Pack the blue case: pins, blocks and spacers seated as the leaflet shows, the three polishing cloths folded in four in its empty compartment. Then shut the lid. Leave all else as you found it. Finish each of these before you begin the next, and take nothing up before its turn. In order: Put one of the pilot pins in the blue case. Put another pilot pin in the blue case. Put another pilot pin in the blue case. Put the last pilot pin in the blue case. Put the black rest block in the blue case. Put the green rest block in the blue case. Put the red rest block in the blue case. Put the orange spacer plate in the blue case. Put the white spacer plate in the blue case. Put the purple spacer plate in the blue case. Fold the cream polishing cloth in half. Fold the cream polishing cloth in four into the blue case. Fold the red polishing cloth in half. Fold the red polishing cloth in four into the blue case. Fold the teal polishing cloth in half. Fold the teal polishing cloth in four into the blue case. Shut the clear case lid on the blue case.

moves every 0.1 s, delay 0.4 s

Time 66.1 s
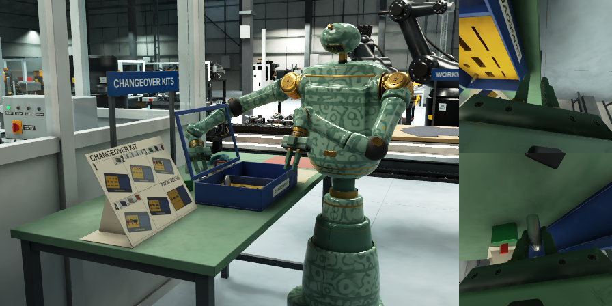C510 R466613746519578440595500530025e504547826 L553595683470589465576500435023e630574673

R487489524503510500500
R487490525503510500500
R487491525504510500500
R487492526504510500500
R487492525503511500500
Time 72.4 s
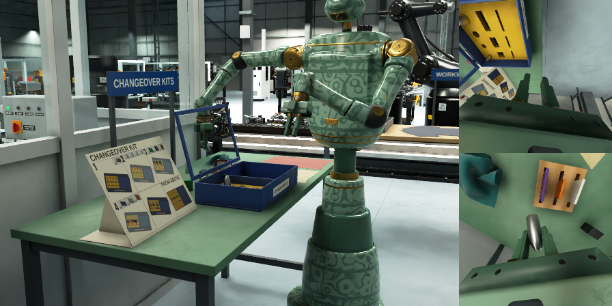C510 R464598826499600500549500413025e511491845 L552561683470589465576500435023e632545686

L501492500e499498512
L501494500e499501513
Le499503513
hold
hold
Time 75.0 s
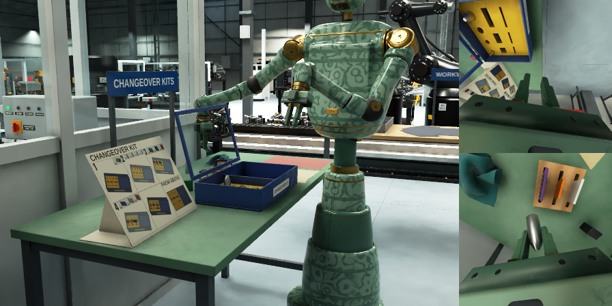C510 R464597826499600500549500413025e530521848 L553553683470589465576500435023e632540696

R520502494497502504500
R524502493498502504500
R528501492498503504500
R530499491497503504500
R530498490497502504500
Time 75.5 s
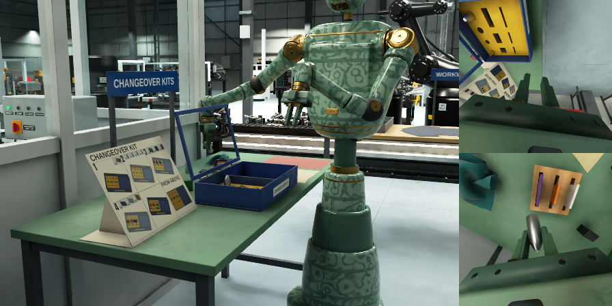C510 R468598824496600498548500412025e535521852 L553553683470589465576500435023e632540696

R530498490498502504500e530506508
R530497490498502503500
R530496490498501503500
R530495490498501503500
R530494490498501503500
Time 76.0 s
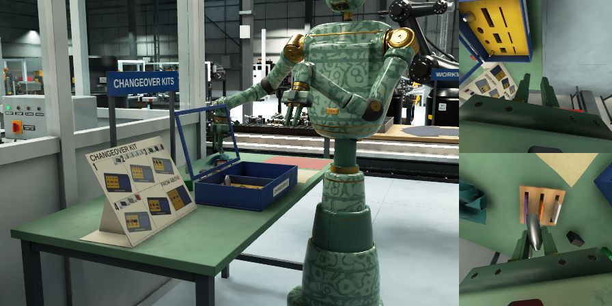C510 R483599820487599494544500410025e549523859 L553553683470589465576500435023e632540696

R529493489498501503500
R528493488499501503500
R527494485499501503500
R525494482498501503500
R522494478498501504500
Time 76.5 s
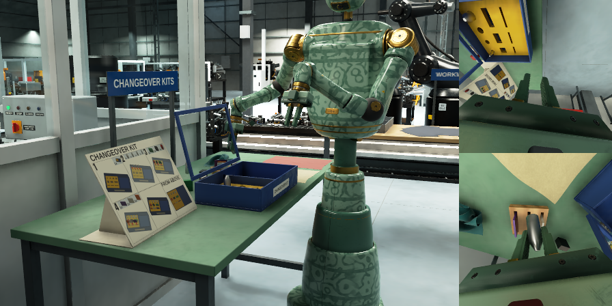C510 R499597815481598491542500409025e565524863 L553553683470589465576500435023e632540696

R519494475498501504500
R515494472498501504500
R511495470498501504500
R508496469498500504500e511519480
R504496468497500504500e508519479
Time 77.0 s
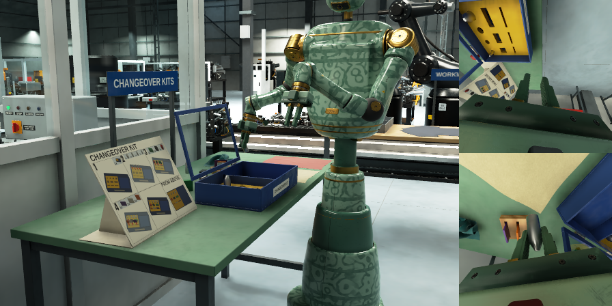C510 R512594806474596489540500408025e577527862 L553553683470589465576500435023e632540696

R501496467497500504500e503519478
R499497468498500504500e499519478
R497497468498500504500e497518477
R495497468498500504500e495517476
R493497468498500504500e494516475
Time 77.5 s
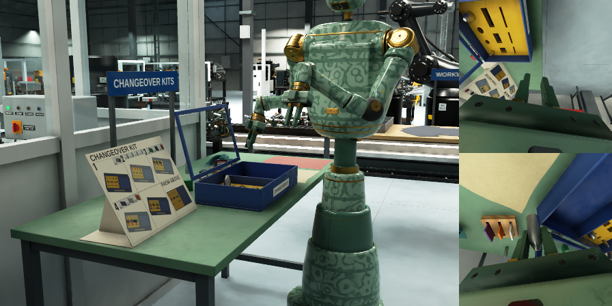C510 R518592792467594486539500408025e584536853 L553553683470589465576500435023e632540696

R493498469499501504500e494515474
R493498469499501504500
R492497469498501504500
R491497469498501504500
R491497469498501504500
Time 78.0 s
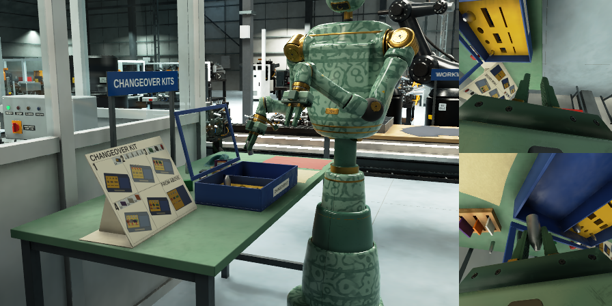C510 R515591773460590483538499408025e582545840 L553553683470589465576500435023e632540696

R490497470498502503500
R490497470499503503500
R490498470499504503500
R489498470499504504500e490505472
R488497471499504504500
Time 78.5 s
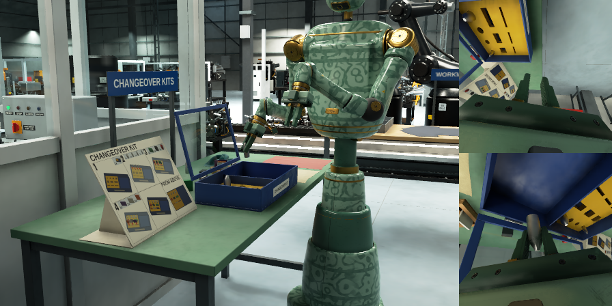C510 R511591756453586482536500407025e579552825 L553553683470589465576500435023e632540696

R487497472499505503500
R487497472499505503500
R486497472499506503500
R485497473499507503500
R484498474499508502500
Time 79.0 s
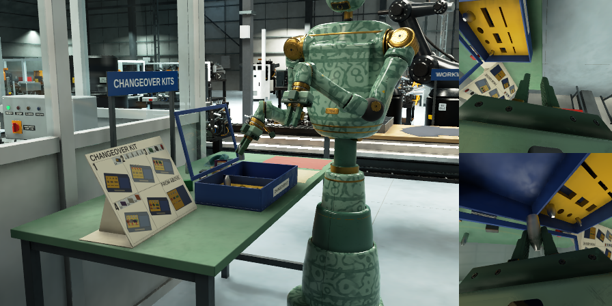C510 R504590740447583484529500404025e574556808 L553553683470589465576500435023e632540696

R484500474499508502500e486495470
R484502475499508503500
R485507476499507503500
R486512477500507502500
R488517480500506502500
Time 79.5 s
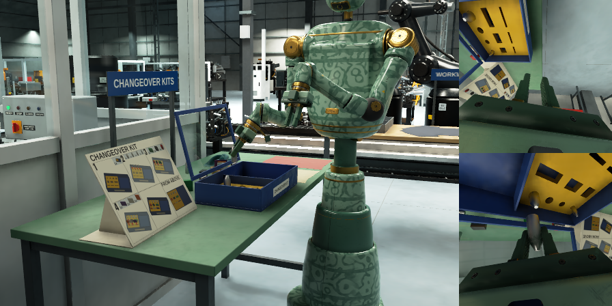C510 R496590726441580490517500402025e569555790 L553553683470589465576500435023e632540696

R490521484499505502500
R493524489499503501500
R496525493500502500500
R498522497500501500500
R500519499
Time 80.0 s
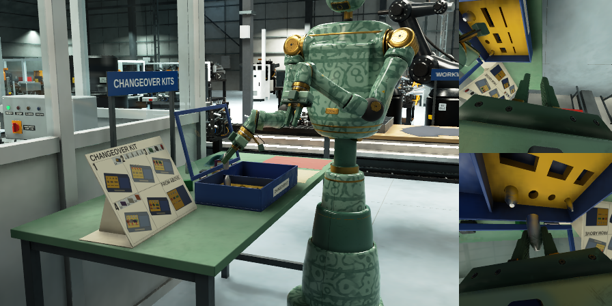C510 R488595713437577498504501400025e561550775 L553553683470589465576500435023e632540696

R500514500
R500510500
hold
R501500501
R501499501
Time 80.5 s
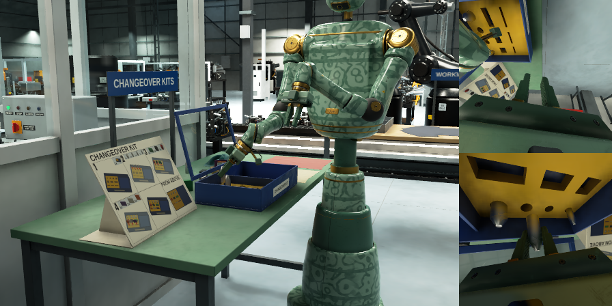C510 R485607709435576500500500400025e556547769 L553553683470589465576500435023e632540696

hold
hold
R500500501
R500501502
R500502503501501500500
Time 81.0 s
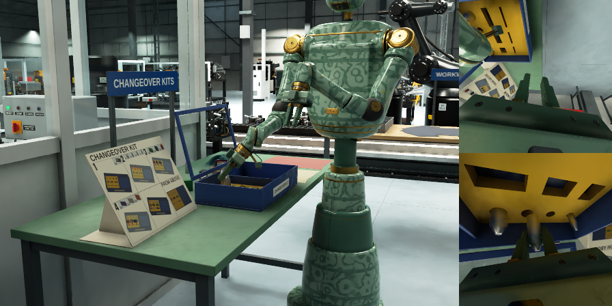C510 R486610709436577500500500400025e556546768 L553553683470589465576500435023e632540696

R499502504
R499502504
R499503504
R499502503
R500501502501499500500
hold
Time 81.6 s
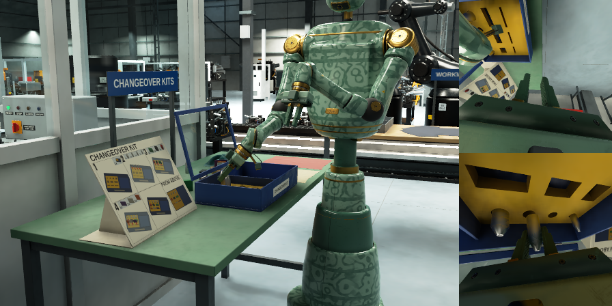C510 R485611710436577501499501400025e555546768 L553553683470589465576500435023e632540696

R501499501500500500500
hold
R500499500
hold
hold
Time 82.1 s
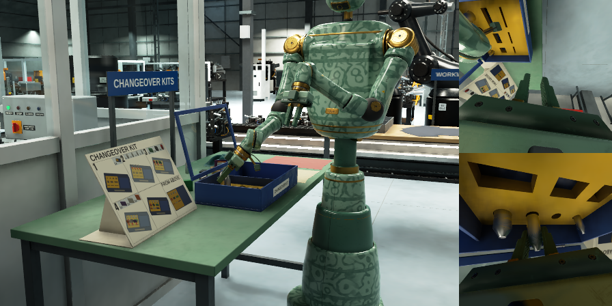C510 R485613711436577502500502400025e555546769 L553553683470589465576500435023e632540696

hold
R501500500
R501501499
R500502499
R500503500
R500504501
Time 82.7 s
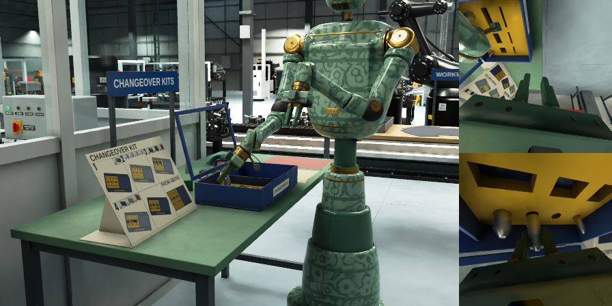C510 R484613711436577502499502400025e555546769 L553553683470589465576500435023e632540696

R501504500
R501504500
R501504500
R500504500
R500505500
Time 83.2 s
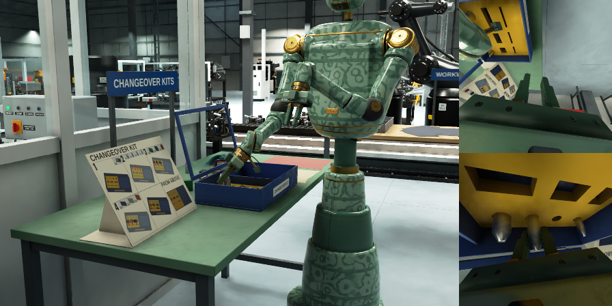C510 R484614711436577502499502400025e554546768 L553553683470589465576500435023e632540696

R501505500
R501504500
R501503500
hold
hold
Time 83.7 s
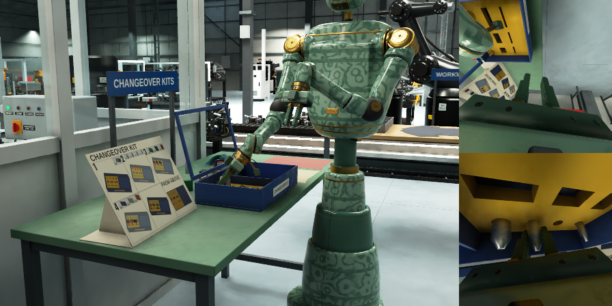C510 R484617711436577502499502400025e553545767 L553553683470589465576500435023e632540696

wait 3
R501499500
hold
hold
R501500500500500500510
hold
hold
R500500500
hold
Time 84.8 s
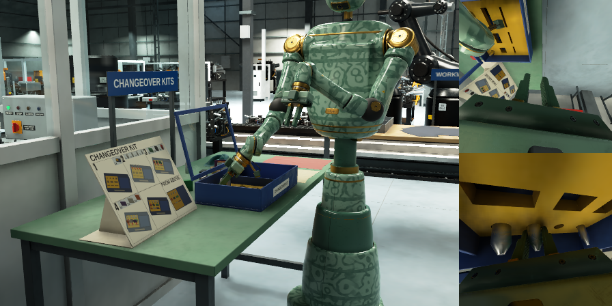C510 R484619711436577502499502400025e552544766 L553553683470589465576500435023e632540696

hold
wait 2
R501492500
R502484500
R503476500e506507511
R504470499e508507510
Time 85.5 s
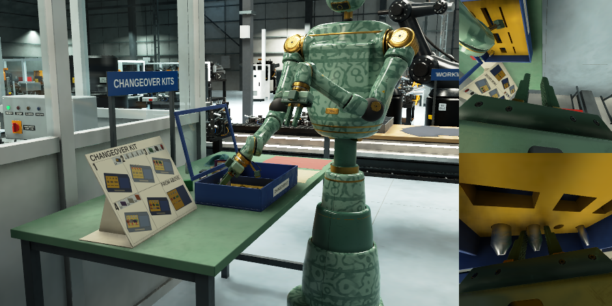C510 R485619711436577502499502400035e552544766 L553553683470589465576500435023e632540696

R505463499e512507508
R507460502
R510464512500500499500
R514473524500500498500
R517484533500500497500
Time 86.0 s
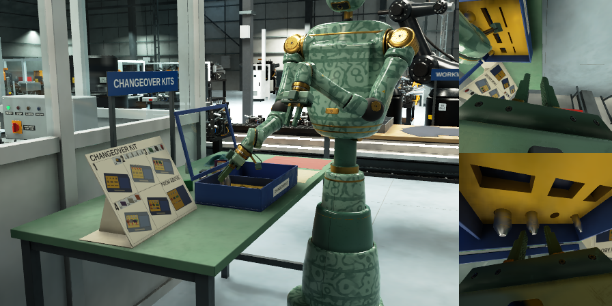C510 R486610711436577501500501400035e556547770 L553553683470589465576500435023e632540696

R517494538500500497500
R517500540500500497500e520510533
R517503541500500497500e518508535
R517504541500500496500e519505535
R517505541500500496500e519503534
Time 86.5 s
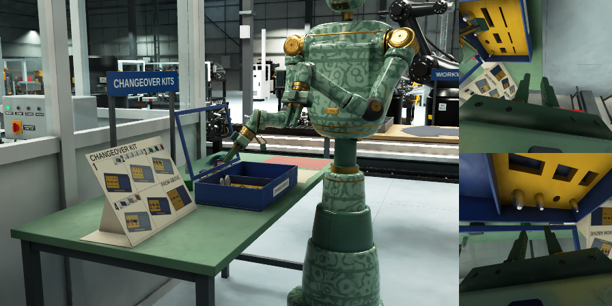C510 R492594719438579500501501400035e566552779 L553553683470589465576500435023e632540696

R517504541501500497500e519501534
R518504541501500497500e519499534
R518504541500500496500e519496535
R518503541500500496500e519494535
R518502540500500497500e519491535
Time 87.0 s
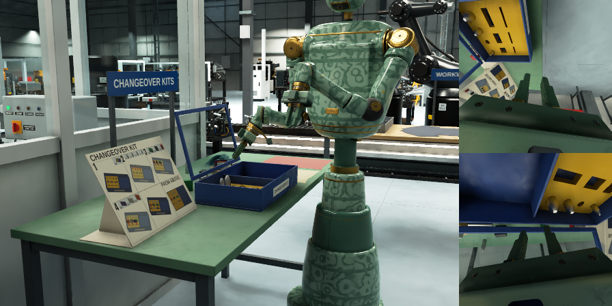C510 R500594738443582499501500400035e577556797 L553553683470589465576500435023e632540696

R518503539500500497500e518489536
R518503540e517487536
R518502540501500498500e517485536
R515502541501501497500e514482535
R510503542500502498500e511480535
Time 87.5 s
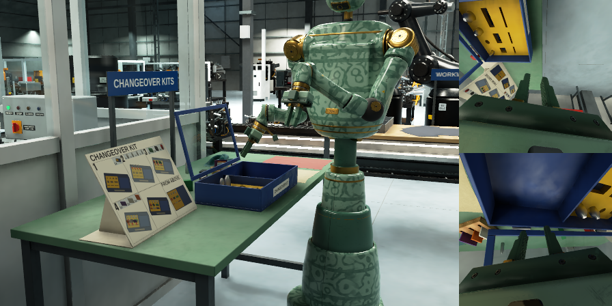C510 R510596760448585499502500400035e587554816 L553553683470589465576500435023e632540696

R504504543500503498500
R498504543500503499500
R491504542500504500500
R484505541500505500500
R478506537500505501500e487491517
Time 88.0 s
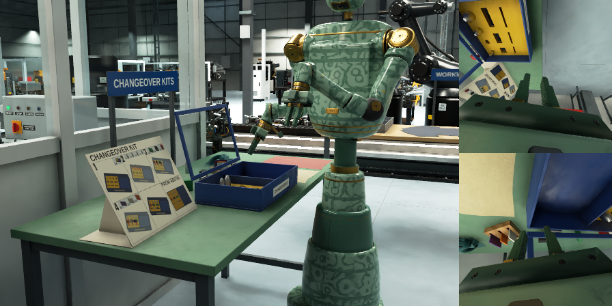C510 R519597783452588499501500400035e595545836 L553553683470589465576500435023e632540696

R473506534501506501500e483494514
R469505530501506502500
R466504527501506502500
R464503524501506502500
R462501520500506502500
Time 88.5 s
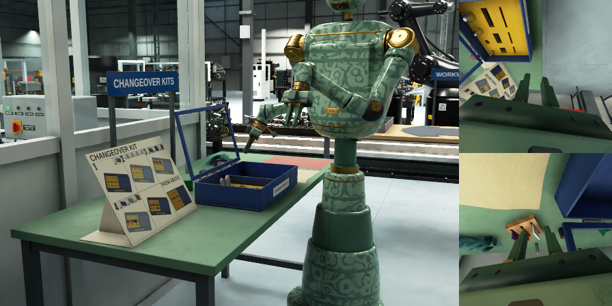C510 R513600805452588503494499400035e593537849 L553553683470589465576500435023e632540696

R460499515500506503500e471505498
R458498511501505503500
R457496506501504503500
R457494502501504503500
R458492498501503503500
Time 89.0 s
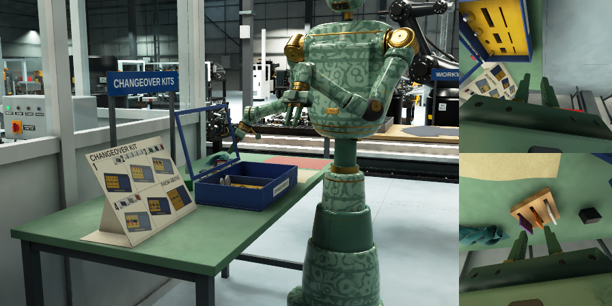C510 R494602819450586509482500402035e582537851 L553553683470589465576500435023e632540696

R458492495501503503500
R458493492501503503500
R458495491501503502500
R459500491501502502500e464499480
R461506492501502503500e466497479
